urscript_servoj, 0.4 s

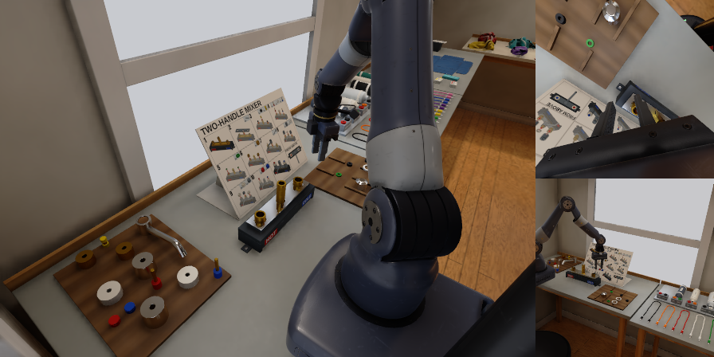R joints 48 42 88 0 50 -101, 369 -339 167, 0 0 -100, -80 60 0, 35. Torso joints 584. Base. Camera 56 388 655, 45 -65 -61, -81 -59 3
servoj([0.8318, 0.7321, 1.5419, 0.0020, 0.8665, -1.7627])
rq_move(173)
set_torso([0.584])
set_base([0.000, 0.000, 0.0000])

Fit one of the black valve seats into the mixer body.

servoj([0.9477, 0.8727, 1.3564, 0.0034, 0.9067, -1.5833])
set_base([0.000, 0.000, -0.0001])
